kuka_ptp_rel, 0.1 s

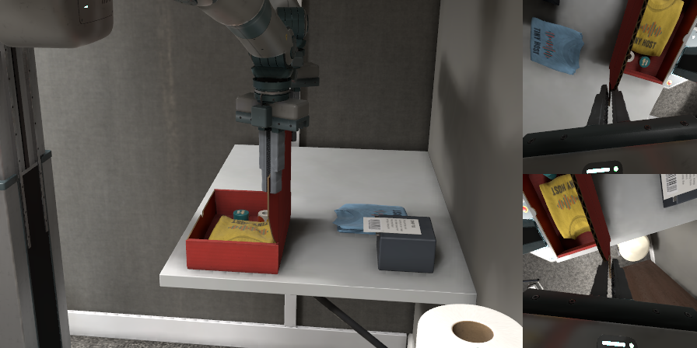R joints 89 36 -118 115 76 -64 18, 510 -177 199, 0 0 -100, 90 -44 0, 7. L joints 71 38 -95 114 70 -82 14, 511 158 199, 0 0 -100, -91 -42 0, 8. Torso joints 901. Base. Camera 646 -1348 634, -12 94 -33, 99 13 0

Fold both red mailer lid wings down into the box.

R: PTP_REL {A1 -0.40, A2 0.07, A3 0.49, A4 0.36, A5 -0.33, A6 -0.44, A7 4.23}
R: GRIP(7.9)
L: PTP_REL {A1 -0.43, A2 -0.03, A3 0.52, A4 0.19, A5 -0.19, A6 -0.38, A7 3.60}
L: GRIP(9.2)
